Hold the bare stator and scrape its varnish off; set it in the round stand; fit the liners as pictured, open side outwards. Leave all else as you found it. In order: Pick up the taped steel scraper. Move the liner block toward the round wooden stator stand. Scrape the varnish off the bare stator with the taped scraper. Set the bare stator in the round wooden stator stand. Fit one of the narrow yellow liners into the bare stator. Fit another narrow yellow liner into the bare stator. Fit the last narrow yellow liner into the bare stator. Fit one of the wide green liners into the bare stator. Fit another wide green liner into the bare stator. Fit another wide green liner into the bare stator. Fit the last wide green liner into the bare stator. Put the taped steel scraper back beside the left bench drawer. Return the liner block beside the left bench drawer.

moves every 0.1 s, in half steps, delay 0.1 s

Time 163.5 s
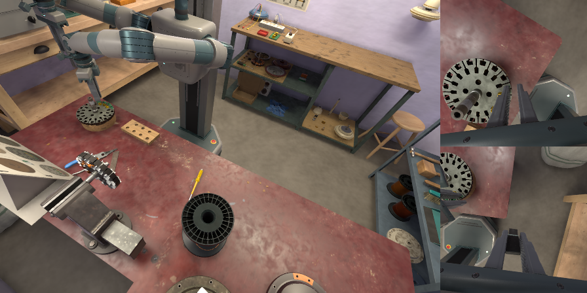C549 R332632490500600501411500546025e305595563 L370669457500600500482500598017e443579420

L506478499500500500504
L516468491502504500500
L533464481500510500511
L562474465500518500500
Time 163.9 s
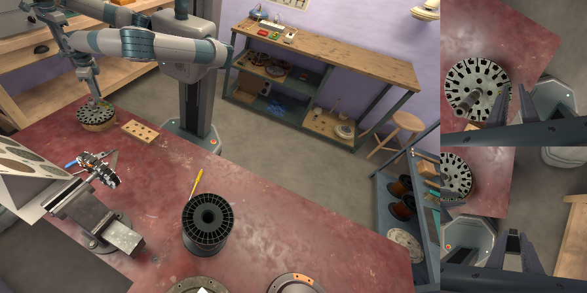C549 R332632490500600501411500546025e305595563 L370667456500600500482500598021e444577420

L586484448500526500516
L605498436500532500500
L615504430500538500515e603498428
L619510429500540500500e609504429
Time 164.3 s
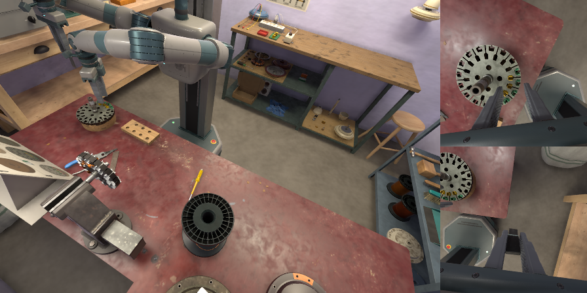C549 R332632490500600500411500546025e305595563 L381664449500600500494500600046e455575412

L621512430500540500516e612508434
L621514430500540498500e615514437
L621516430500540498515e618518441
L619516431500540498500e619520448
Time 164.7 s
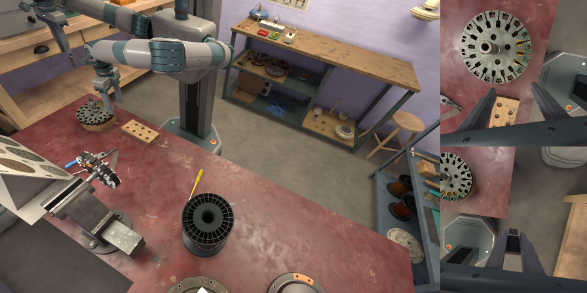C549 R332632490500600500411500546025e305595563 L399666438499600500516501599077e473575401

L614514432500540498510e620522454
L602512440500536498500e609520464
L588510447500530498504e595518473
L569508461500522498500
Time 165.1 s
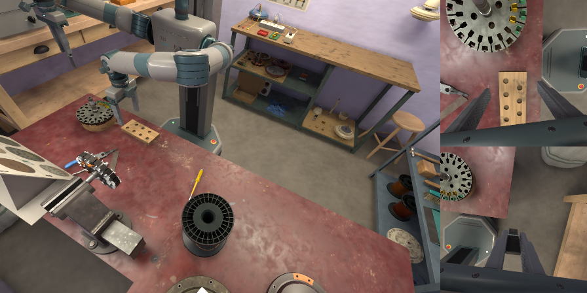C549 R332632490500600500411500546025e305595564 L417668427499600500537500593102e492578393

L552506471500516500500
L533502483500510500500
hold
hold
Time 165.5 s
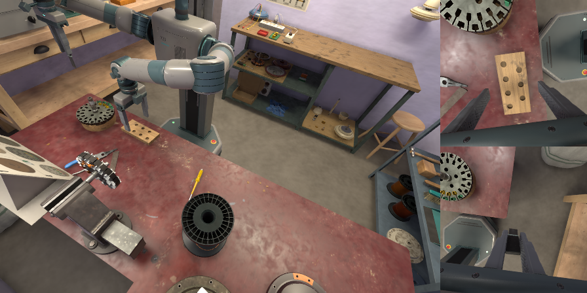C549 R332632490500600501411500546025e305595564 L426669422499600500547500589106e503580391

hold
hold
L502506500
L502516500498500500496
L502528500
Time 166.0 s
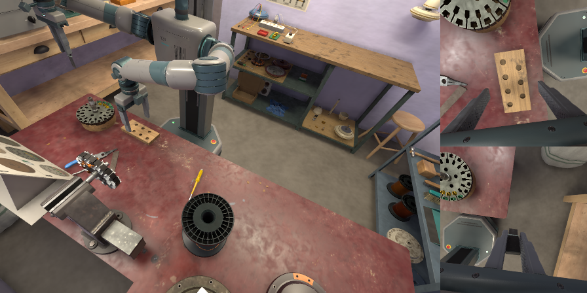C549 R332632490500600501411500546025e305595564 L427670421500600500547500588106e504580390

L504538501500500500494
L504544501
L504546501500500500495
L502546500
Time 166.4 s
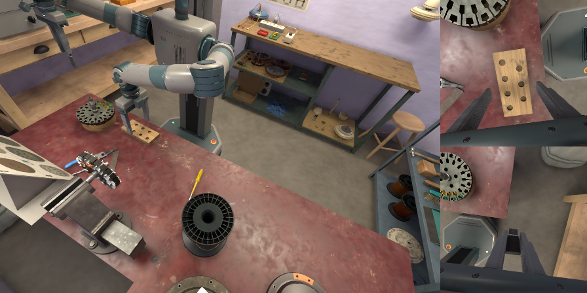C549 R332632490500600501411500546025e305595564 L427675421500600500547500588098e503584390

L501546502500500500497
L501540502
L502532500e495516497
L502520500e494508499
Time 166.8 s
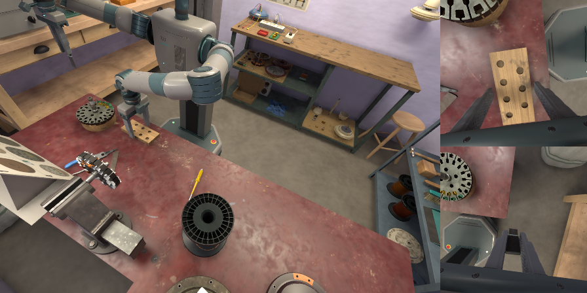C549 R332632490500600501411500546025e305595564 L427682421500600500547500588090e501589389

hold
hold
L502500500500500502494
hold
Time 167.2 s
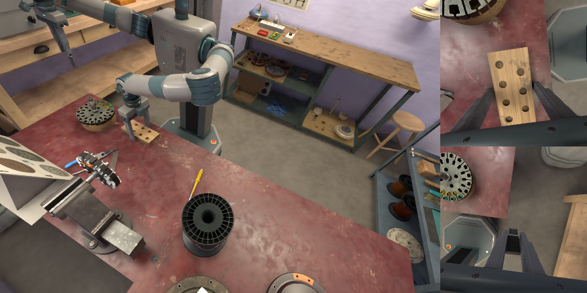C549 R332631490500600501411500546025e305595564 L427685421500600500547500588090e500589389

L504498501
hold
hold
hold
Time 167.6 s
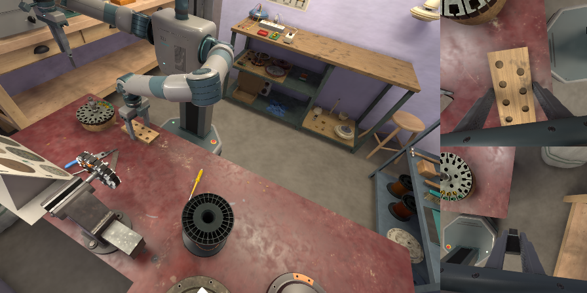C549 R332632490500600501411500546025e305595564 L427685421500600500547500588084e501589389

L502498500500500500482
hold
hold
hold
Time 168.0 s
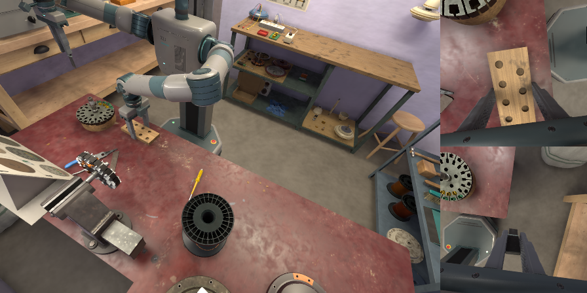C549 R332632490500600501411500546025e305595564 L427685421500600500547500588076e501589389

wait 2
R504488501 L502488500
R506478499 L502476500
R512466491500508502500 L502456500
R523462481499518504500 L504440501
R544466459500532508500 L513426497
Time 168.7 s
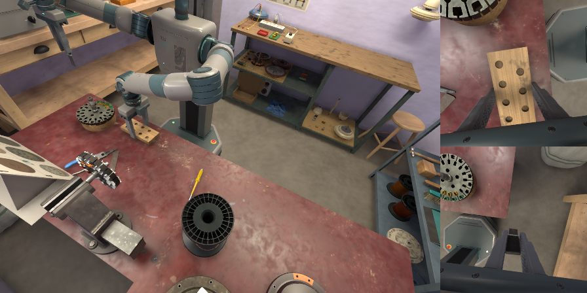C549 R332629490500600500411500546025e305594563 L427682421500600500547500588076e501588389

R568476438499544512500 L527422490
R587486420498556516500e514426380 L553432475
R599492408498564518500e527406369 L579448461
R604494405496570518500e539402359 L604466448
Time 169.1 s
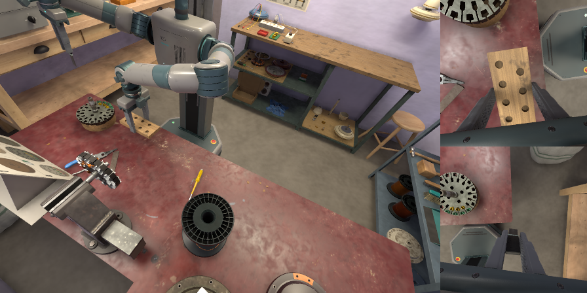C549 R341625482494600501423495563025e305587550 L430671420500600500547500588076e507582390

R607496404496572518500e550408349 L618476441
R607498404496574518500e562418342 L628484437
R605498403496574518500e575426339 L630488436
R607498404495574519500e589428340 L630490436
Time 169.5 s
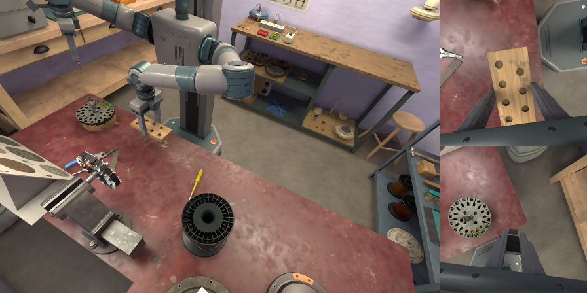C549 R357625466485599504453489588025e312571527 L447667411499600500547500588076e528581390

R607498404495574519500e600434345 L632490436
R609498404495574519500e611440351 L632490436
R608498406495574519500e619448359 L630488436
R606498406495572519500e627458367 L630488436
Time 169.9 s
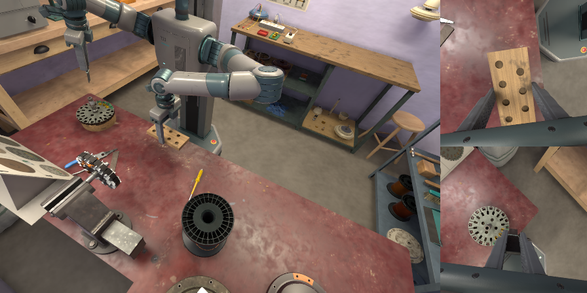C549 R373625451477597511493487599025e327560502 L467666400499600500547500588076e552584395

R606498408495572519500e633466377 L626488437
R606498406494572519500e638476384 L620490442
R606498408494572519500e640486391 L611490446
R600498414496568518500e639488405 L595490454
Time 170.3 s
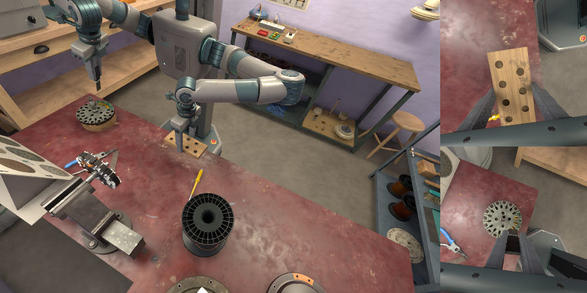C549 R390625436473594520533490594025e348553482 L487664390499600501547500588076e572589403

R592500423496562516500e641482424 L579492461
R577500434497552514500e627486439 L560492471
R565498443495544511500 L544494479
R549496458496534509500 L525494489
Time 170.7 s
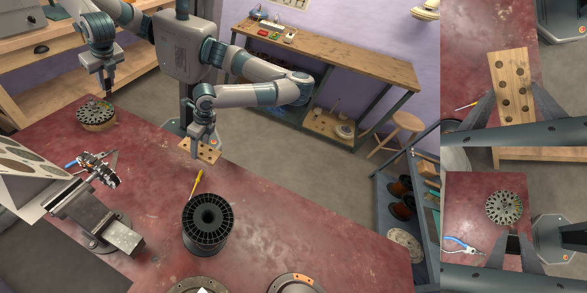C549 R405625422473592529564495576025e370551468 L501663383499600501547500588076e582593410

R536498469497526505500
R520498484
hold
hold
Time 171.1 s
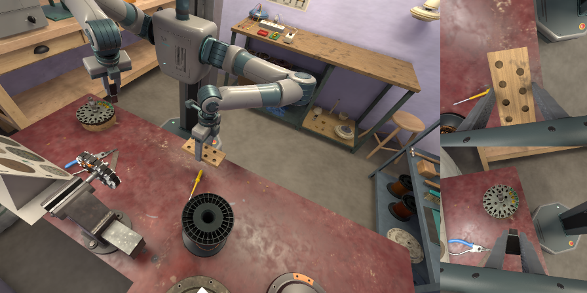C549 R412625416474591532576499565025e380551463 L505663381500600500547500588076e584594411

R501498502
hold
R500498502
hold
hold
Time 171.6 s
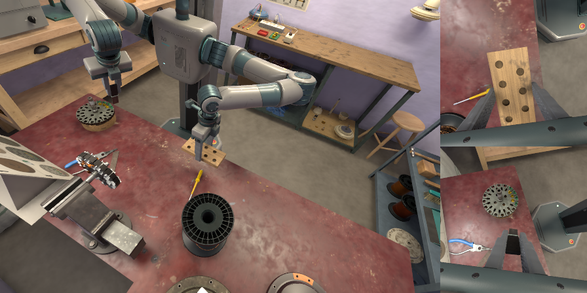C549 R413625416474591532577499564025e380552463 L505663381500600500547500588076e584594412

R497498503
R495498503 L497496503
R493498503500500502500
R495498503
L497496503
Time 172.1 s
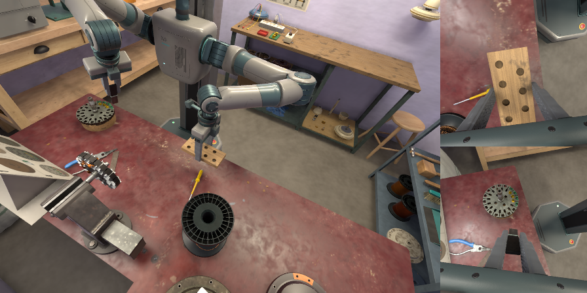C549 R412625416474591532577500564025e380552463 L504663381500600500547500588076e584594411

R499498504
hold
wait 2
B501505502
B502514505
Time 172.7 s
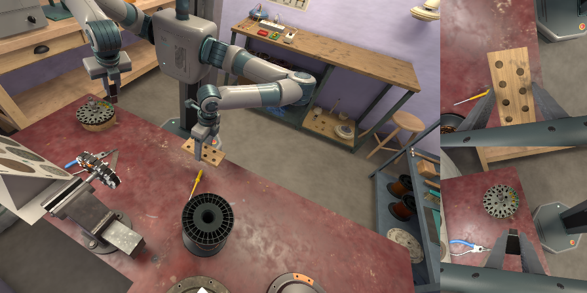C549 R412625416473591532577500564025e380551463 L504663381500600500547500588076e584594411

B503524509
B503533513
B504542516
B505550518
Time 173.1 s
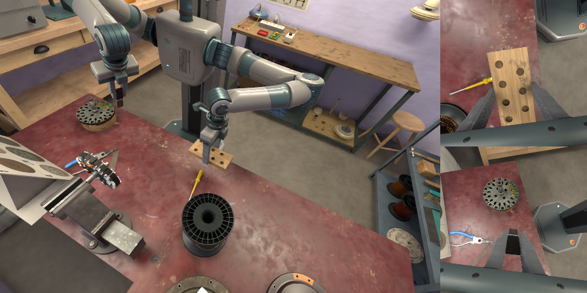C549 R422625410473591531575500566025e389552456 L515663378500600500545500589076e594594409

B506556521
B506561524
B507565525
B507567526
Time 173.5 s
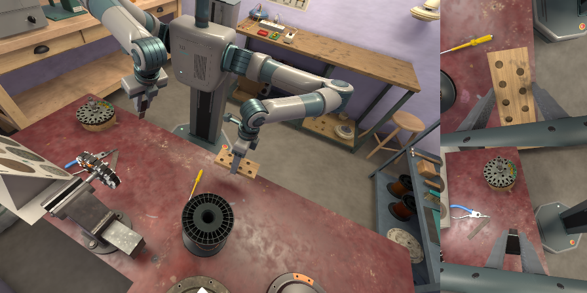C549 R448625395471591529571500570025e413552439 L543663368500600500540500592076e620594405

B507569526
B506569526
B506567526
B506564525
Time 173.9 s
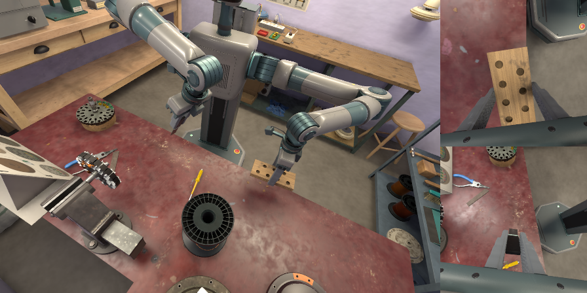C549 R483625378469591527566500575025e444551420 L579663359499600500533500594076e653594401

B506560523
B506554521
B505547518
B504539515
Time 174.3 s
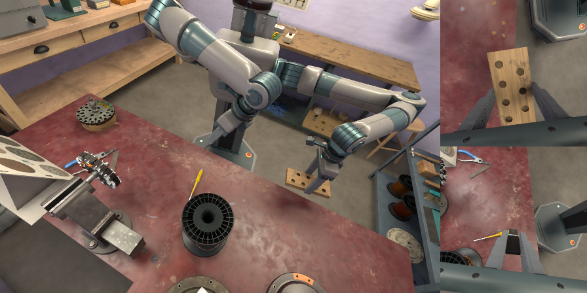C549 R515625366467591525561500580025e473551406 L612663353499600500526500596076e683594400

B503530512
B503521509
B502512505
hold
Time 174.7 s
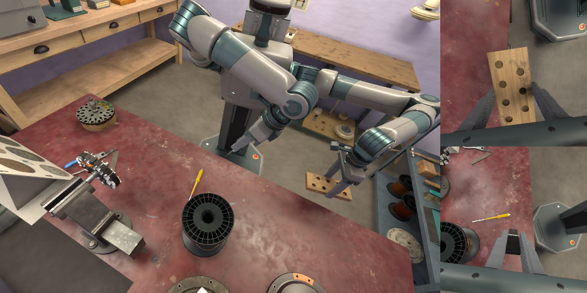C549 R532625361466591524558500582025e488551398 L630663351499600500523500597076e699594401

hold
hold
hold
hold
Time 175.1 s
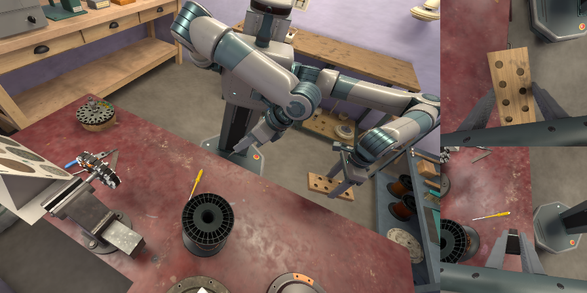C549 R533625360466591524557500582025e490551398 L630663351500600500523500597076e700594401

hold
hold
hold
R498492501 L504496493
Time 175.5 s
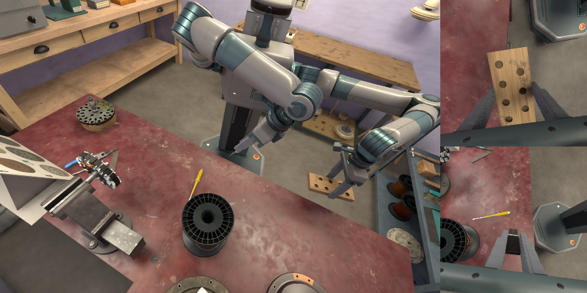C549 R533625360466591524557500582025e490552398 L631663351499600500522500597076e700594401

R499486496 L510496482
R496486481 L520496466
R495498468499502498500 L528496449
R495530470 L537496431
